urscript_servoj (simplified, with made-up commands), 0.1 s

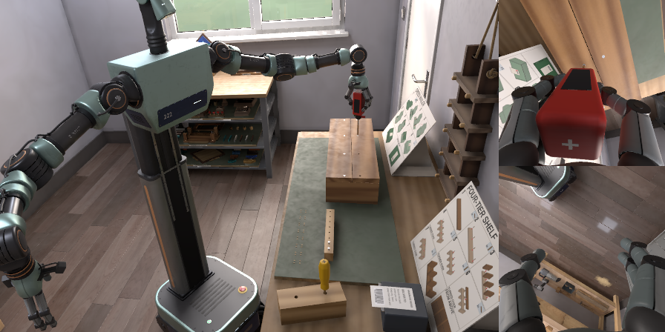R joints 10 73 63 71 -107 4, 331 -678 1069, -24 14 -96, 84 -47 -28, 112, tips 0 -65 146, 12 65 147, -12 64 147. L joints 31 62 51 53 -97 -33, 435 708 1079, 6 -1 -100, -100 -1 -6, 35, tips 0 24 143, 12 -28 146, -12 -27 146. Torso joints 842. Base. Camera 1190 -800 1784, -60 62 -51, 75 65 -10
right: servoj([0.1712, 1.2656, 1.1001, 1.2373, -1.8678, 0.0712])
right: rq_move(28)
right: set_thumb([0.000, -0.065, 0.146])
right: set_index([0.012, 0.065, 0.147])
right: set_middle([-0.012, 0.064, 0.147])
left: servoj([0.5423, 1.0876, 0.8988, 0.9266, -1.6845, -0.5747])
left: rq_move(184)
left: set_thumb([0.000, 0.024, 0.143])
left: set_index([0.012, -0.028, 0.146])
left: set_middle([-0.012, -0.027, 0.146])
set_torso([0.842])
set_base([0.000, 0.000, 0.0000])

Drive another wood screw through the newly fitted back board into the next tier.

right: servoj([0.1706, 1.2675, 1.1123, 1.2399, -1.8722, 0.0829])
right: set_thumb([0.000, -0.066, 0.146])
right: set_middle([-0.012, 0.065, 0.147])
left: servoj([0.5540, 1.0631, 0.8566, 0.9005, -1.6674, -0.6136])
left: rq_move(214)
left: set_thumb([0.000, -0.008, 0.128])
left: set_index([0.012, 0.001, 0.136])
left: set_middle([-0.012, 0.001, 0.136])
set_torso([0.841])
set_base([0.000, 0.000, -0.0005])
